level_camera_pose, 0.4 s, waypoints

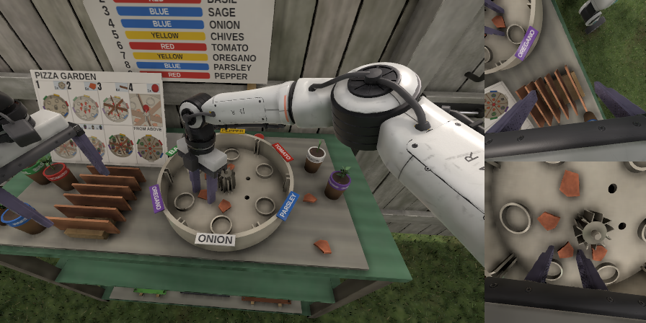R -112 478 333, -8 99 -11, 79 0 -62, 50. L -357 353 247, 0 100 0, -36 0 -93, 128. Base. Head -5 46. Camera 523, 0 72 69, 100 0 0
R472620333492599489579500438050 L411588312500600500464500407128 B500500500 E500500

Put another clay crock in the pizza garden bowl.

R474611332492599489580500441050
